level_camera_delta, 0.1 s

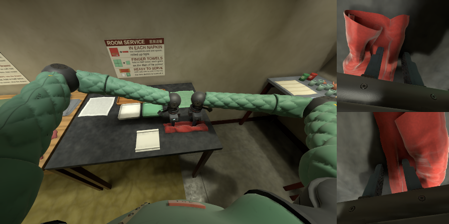R 173 624 501, 0 100 0, 11 0 -99, 34. L 28 624 488, 0 100 0, -11 0 99, 34. Base. Head -7 46. Camera 1439, 0 72 69, 100 0 0

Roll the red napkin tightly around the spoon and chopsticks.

R500502500499500500500 L500501500 B500500500 E500500
